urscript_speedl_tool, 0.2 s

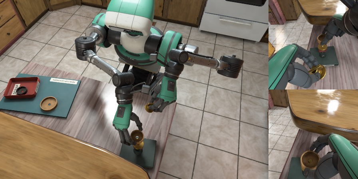R 3 726 325, 44 87 -24, -49 1 -87, 46, tips 15 16 124, 24 78 125, 6 77 125, -10 43 56, -22 42 51. L 72 711 453, -47 88 -4, -11 -1 99, 13, tips 15 -32 124, 24 -59 125, 6 -61 125, -10 -43 56, -22 -42 51. Base. Camera 887, 0 80 60, 100 1 0

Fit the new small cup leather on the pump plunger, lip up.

speedl(in_tool([0.003, 0.007, 0.060, 0.00, 0.00, 0.00]), a=5) # right
rq_move(171) # right
set_thumb([0.000, -0.007, 0.005]) # right
set_index([0.000, 0.000, 0.000]) # right
set_middle([0.000, 0.000, 0.000]) # right
set_ring([0.000, 0.000, 0.000]) # right
set_little([0.000, 0.000, 0.000]) # right
speedl(in_tool([0.000, 0.000, 0.000, 0.00, 0.00, 0.00]), a=5) # left
rq_move(255) # left
set_thumb([0.000, 0.000, 0.000]) # left
set_index([0.000, 0.000, 0.000]) # left
set_middle([0.000, 0.000, 0.000]) # left
set_ring([0.000, 0.000, 0.000]) # left
set_little([0.000, 0.000, 0.000]) # left
set_base([0.000, 0.000, 0.00])
